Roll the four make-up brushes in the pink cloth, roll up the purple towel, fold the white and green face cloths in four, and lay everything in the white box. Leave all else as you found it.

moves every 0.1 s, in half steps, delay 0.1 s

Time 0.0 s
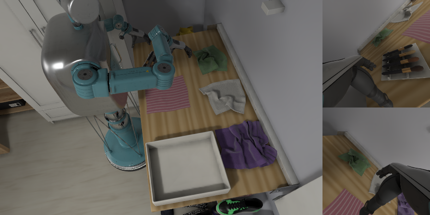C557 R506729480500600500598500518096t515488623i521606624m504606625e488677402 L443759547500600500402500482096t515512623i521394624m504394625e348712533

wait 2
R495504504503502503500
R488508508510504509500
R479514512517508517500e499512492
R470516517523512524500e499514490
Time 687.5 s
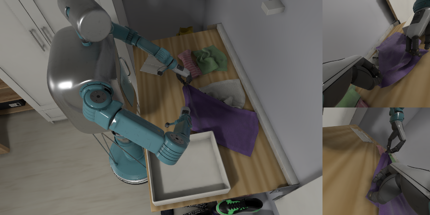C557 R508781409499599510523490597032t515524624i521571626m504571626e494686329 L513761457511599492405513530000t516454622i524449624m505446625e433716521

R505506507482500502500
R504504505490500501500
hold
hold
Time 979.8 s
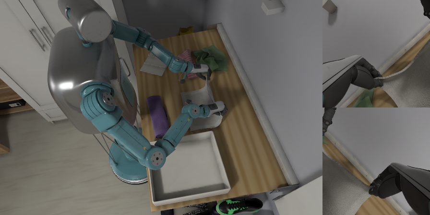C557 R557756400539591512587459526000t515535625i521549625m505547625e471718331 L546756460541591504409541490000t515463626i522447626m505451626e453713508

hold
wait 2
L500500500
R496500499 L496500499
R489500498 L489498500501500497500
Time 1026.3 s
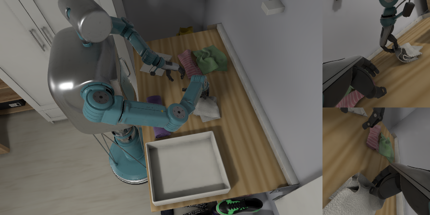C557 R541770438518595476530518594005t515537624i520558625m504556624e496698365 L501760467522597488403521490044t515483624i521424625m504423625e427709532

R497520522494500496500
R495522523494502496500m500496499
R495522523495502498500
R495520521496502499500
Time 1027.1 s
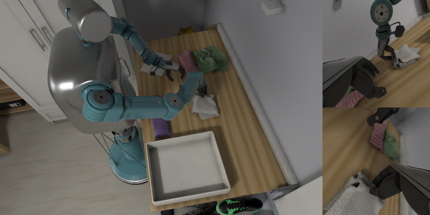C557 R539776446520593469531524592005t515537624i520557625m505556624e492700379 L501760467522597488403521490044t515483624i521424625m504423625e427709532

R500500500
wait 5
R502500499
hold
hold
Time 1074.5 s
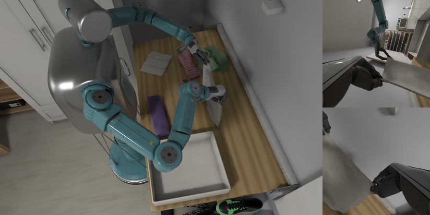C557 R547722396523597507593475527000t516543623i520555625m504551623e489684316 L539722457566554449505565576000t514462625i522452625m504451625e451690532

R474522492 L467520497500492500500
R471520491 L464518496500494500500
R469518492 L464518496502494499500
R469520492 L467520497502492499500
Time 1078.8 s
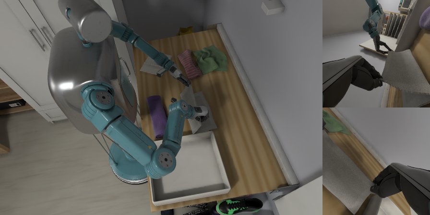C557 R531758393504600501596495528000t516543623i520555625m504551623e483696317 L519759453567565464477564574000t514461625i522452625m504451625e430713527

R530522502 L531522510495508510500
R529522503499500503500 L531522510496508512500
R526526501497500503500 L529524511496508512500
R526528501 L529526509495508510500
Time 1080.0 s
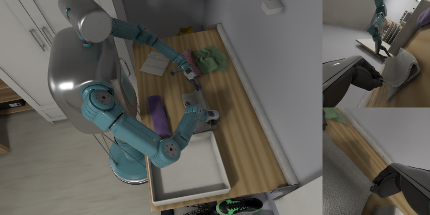C557 R543774395500600500596500528000t516543623i520555625m504551623e486702328 L533774456546572449477566572000t514461625i522452625m504451625e455711510

L501504504501500502500
hold
hold
R508510499499500504500 L506510504500504506500
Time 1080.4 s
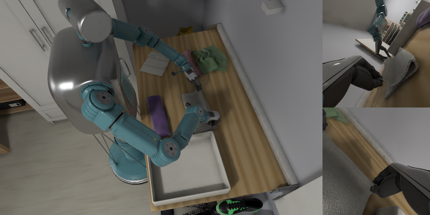C557 R544775396501600500596499528000t516543623i520555625m504551623e486702328 L533775456545573448477565572000t513461625i522452625m504451625e456711509

R517518500497500510500e516494522 L512516504500506511500
R522522501497500510500e518494527 L514516503500506513500
R520520501497500510500 L508510504500506511500
R513512500
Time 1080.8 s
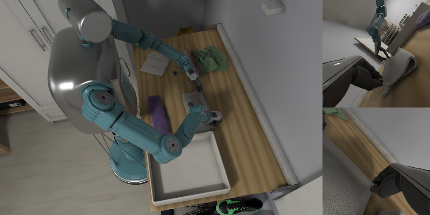C557 R547778396495600499596505528000t516543623i520555625m504551623e489701333 L535778456538575446475564573000t513461625i522452625m504451625e462711496

hold
hold
hold
L503500501e500500511
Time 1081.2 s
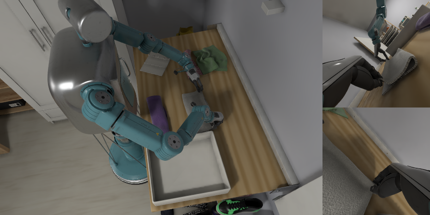C557 R548779396493600498596507528000t516543623i520555625m504551623e489701334 L535778456536576446475564573000t513461625i522452625m504451625e463711494

Le495500538
R499498498e503508490 Le491502563
Re506512487 L499500504e489506570
Re507516485 Le490510567
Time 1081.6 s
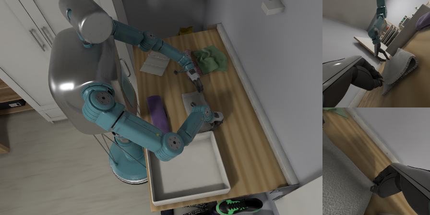C557 R548779396493600498596507528000t516543623i520555625m504551623e490703332 L535778456536576446475564573000t513461625i522452625m504451625e461712503

Re509520484 Le493512564
Re509522484 Le494514560
Re511524483 Le494514555
Re511524483 Le494516549
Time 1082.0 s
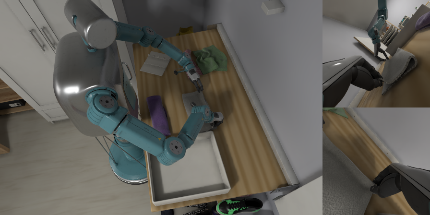C557 R548779396493600498596507528000t516543623i520555625m504551623e492707329 L535778456536576446475564573000t513461625i522452625m504451625e460715515

Re510524486 Le497516544
Re510522488 Le498514537
R501500497e509518488 Le498512530
Re506514494 L499500503e499510522
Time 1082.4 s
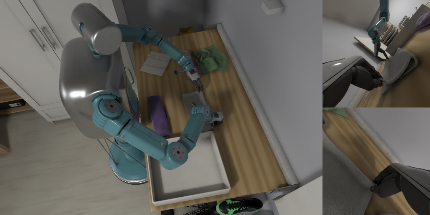C557 R548779396493600498596507528000t516543623i520555625m504551623e494712327 L535778456536576446475564573000t513461625i522452625m504451625e460718522

R500502500e505510496 Le499506515
Re503506497
R499502498
hold
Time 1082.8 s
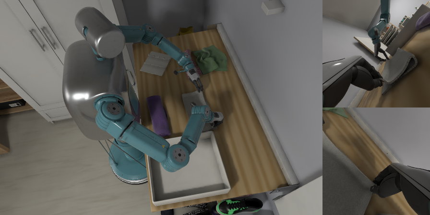C557 R548779396493600498596507528000t516543623i520555625m504551623e495714326 L535778456536576446475564573000t513461625i522452625m504451625e460719524

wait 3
Rt501515493i500487494m500499499 Lt504479492i498511495m500505497
Rt500501498i500498498m500507501 Lt503494497i499497500m500494500
Rt499486501i501510500m500515502 Lt502510500i499483501m500483501
Rt499482501i500513500m500516502 Lt501515500i499479502m500485500
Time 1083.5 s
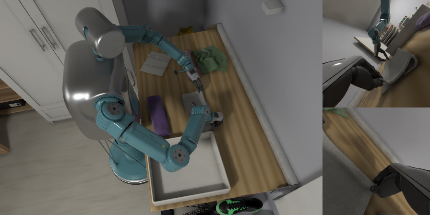C557 R548779396493600498596507528002t516540623i521558625m504557624e495714326 L535778456536576446475564573001t514461624i522447625m504444626e460719524

Rt499481502i500514500m500513501 Lt502517500i499479499m500484499
Rt499490501i500507500m500506500 Lt500509500i500490499m500492499
Rt500497500 Lt500503500i500498499m500496500
hold
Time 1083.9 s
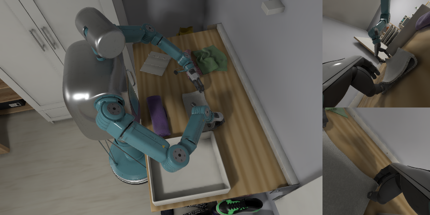C557 R548779396493600498596507528031t515523624i521570625m504570625e495714326 L535778457536576446475564573032t515477624i521429625m504430625e460719524

Rt500501500 Lt500499500
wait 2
R509490501t500498500i500501500m500502500 L499498515501500502500t500501500i500499500m500499500
R518478502501500497500i500502500 L496496531502502506500t500503500i500497500m500497500
R522464503502500493500 L493488541507504508500t500505500i500495500m500496500
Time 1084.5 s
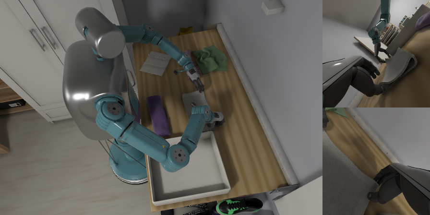C557 R549778396493600498596507528032t515523624i521570625m504570625e495713326 L535778458536576446474563573031t515476624i521430625m504430625e459717526

R522454501503500490500t500499500 L493482539512506510500t500503500i500497500
R516448498504500488500 L491472529517508511500t500505500i500495500m500495500
R509448497503500486500 L489468517521510512500t500502500i500498500m500498500
R496456495505502485500 L490468501526510512500t500504500i500496500m500496500
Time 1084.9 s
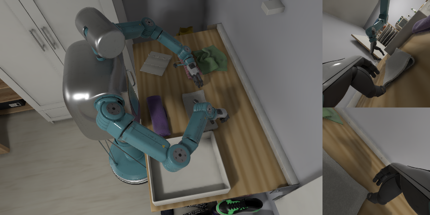C557 R553768396501600501596499528034t515522624i521572625m504572625e495710324 L533774466528583452474554580041t515481624i521425625m504425625e461707531

R482462498508502487500 L489468487527510511500i500498500m500498500
R468470499511502490500 L489470474529508511500t500503500i500498500m500498500
R457474498516504490500 L487474469530508513500
R449480495516506490500e469500462 L488480466532508512500
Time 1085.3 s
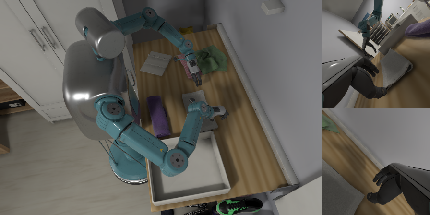C557 R549760396510599507596489526035t515522624i521572625m504572625e491710317 L530768463518593469476535590046t515484624i521423625m504422625e468691530

R443486491516508492500e467500461 L491488463531508510500
R440490487516508492500 L493502458529510509500
R437494484519510493500 L495512455527510510500
R445496484515510495500 L497516461522506507500
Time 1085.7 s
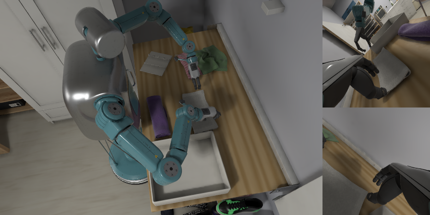C557 R536757394518596520596479517035t515522624i521572625m504572625e483711309 L528767455508599491480511597047t515485624i521422625m504422625e478678518

R457498486511508496500 L497514469517504505500
R476500494506506498500 L498510484
R493500498 L500504494504502501500
R500500500
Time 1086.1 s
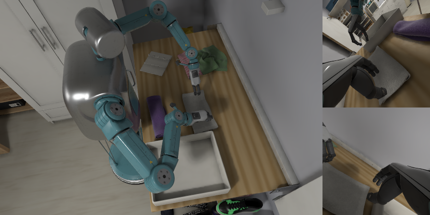C557 R530757392521595524596476511035t515522624i521572625m504572625e479711306 L527769451506600498482503598047t515485624i521422625m504422625e482675510

hold
hold
hold
R500496494500498500500 L501504502496500499500
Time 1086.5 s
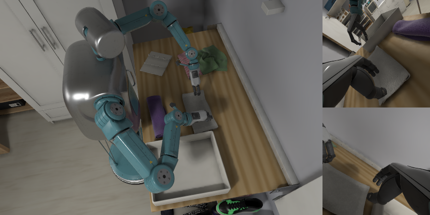C557 R530757392521595524596476512035t515522624i521572625m504572625e479711306 L527769451506600499482502598047t515485624i521422625m504422625e482675510

R497490486501496502500 L501508502493498498500
R496482476501496504500 L499512504489496500500
R495478468501494504500 L498516505489496498500
R496478465501492504500 L498518505489498498500
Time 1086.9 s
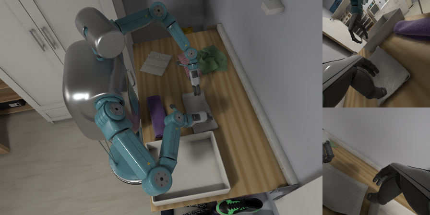C557 R529753387518595525596478515035t515522624i521572625m504572625e476706301 L527772451507599491480510598047t515485624i521422625m504422625e480681514

R495478463503492503500 L497520503490498497500
R497480463503492503500 L499520503
R497482463503492503500 L499520503496500499500
R499484462504492505500 L500520500498500501500
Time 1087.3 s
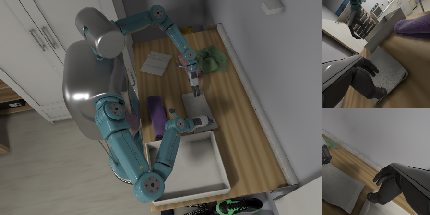C557 R528749379514595528596480520035t515522624i521572625m504572625e470698294 L527776452508599487480514597047t515485624i521422625m504422625e478687517

R498486460504490505500 L500522500
R500488460506488504500 L500522500
R500488460506488506500 L500520500
R501492466505490507500 L500518500
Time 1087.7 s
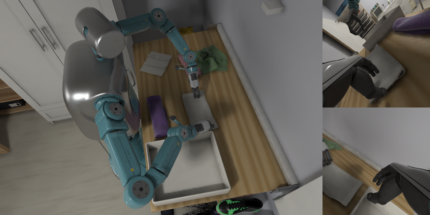C557 R528747372508594532595482527035t515522624i521572625m504572625e462690289 L527780452508599487480514597047t515485624i521422625m504422625e478691516

R499494475503494503500 L500512500
R502496487503496501500 L500506500
hold
hold
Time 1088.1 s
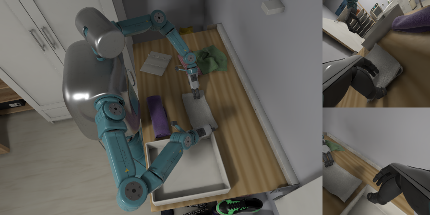C557 R528746369505594535594484530035t515522624i521572625m504572625e460687288 L527782452508599487480514597047t515485624i521422625m504422625e478692515

hold
L500502500
L499504498
L501508497
L502508499
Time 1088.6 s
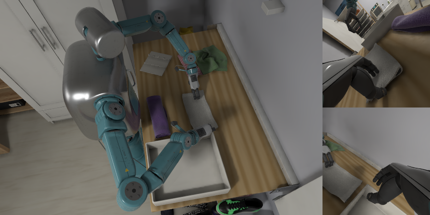C557 R528746369505594534594484530035t515522624i521572625m504572625e460687288 L527783452508599487480514597047t515485624i521422625m504422625e478693515

L500508500
L500508500t500499500
hold
hold
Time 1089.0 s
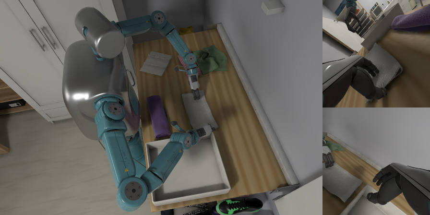C557 R528746369505594534594484530035t515522624i521572625m504572625e460687288 L527783451508599488480513597048t515485624i521422625m504422625e479693515

L500506500
hold
hold
Lt500498501
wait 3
Lt499498500
hold
hold
L500506500497500499500t500496499i500501500m500501500
Lt500491499i500505500m500503500
L501504497496500499500t501485497i499509499m500505499
